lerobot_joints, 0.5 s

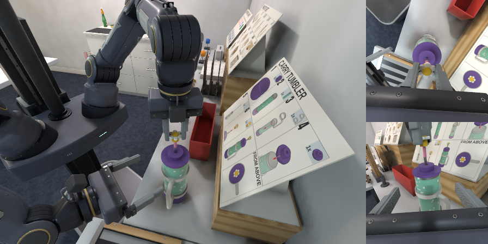R joints 7 48 3 101 83 59 30, 531 -9 1005, 25 96 -14, 97 -26 0, 110. L joints -7 44 27 63 -36 88 -11, 554 82 1091, 0 0 -100, 71 71 0, 31. Torso joints 538. Base. Camera 744 -155 1388, -44 63 -64, 80 60 3
{"right_j1.pos": 7.5, "right_j2.pos": 48.3, "right_j3.pos": 3.0, "right_j4.pos": 100.6, "right_j5.pos": 82.9, "right_j6.pos": 59.5, "right_j7.pos": 29.9, "right_grip.pos": 100, "left_j1.pos": -7.3, "left_j2.pos": 44.1, "left_j3.pos": 26.8, "left_j4.pos": 63.0, "left_j5.pos": -35.8, "left_j6.pos": 87.9, "left_j7.pos": -11.0, "left_grip.pos": 28, "t1.pos": 538.2, "forward.pos": 0.0, "left.pos": 0.0, "turn_left.pos": 0.0}

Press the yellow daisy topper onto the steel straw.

{"right_j1.pos": 7.5, "right_j2.pos": 48.4, "right_j3.pos": 3.0, "right_j4.pos": 100.4, "right_j5.pos": 82.9, "right_j6.pos": 59.5, "right_j7.pos": 30.0, "right_grip.pos": 100, "left_j1.pos": -6.6, "left_j2.pos": 44.6, "left_j3.pos": 26.4, "left_j4.pos": 65.3, "left_j5.pos": -36.0, "left_j6.pos": 85.3, "left_j7.pos": -10.6, "left_grip.pos": 0, "t1.pos": 538.1, "forward.pos": 0.1, "left.pos": 0.1, "turn_left.pos": 0.0}
